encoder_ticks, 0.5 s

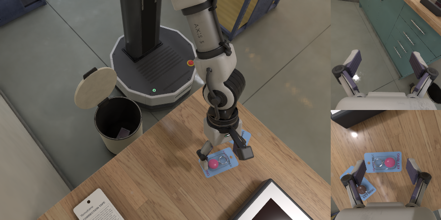R joints 124 18 81 -40 -18 -141, 714 -421 964, 43 -16 -89, -35 -94 0, 82. L joints 125 45 118 112 -49 7, 580 316 962, 78 -53 -32, -46 -84 28, 96. Torso joints 679. Camera 710 -659 1593, -27 32 -91, 67 74 6
3464,2249,2972,1593,1843,443,82,3473,2561,3386,3321,1490,2124,96,679

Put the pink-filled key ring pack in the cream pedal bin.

3424,2246,2968,1574,1881,467,82,3473,2561,3386,3320,1490,2123,96,679
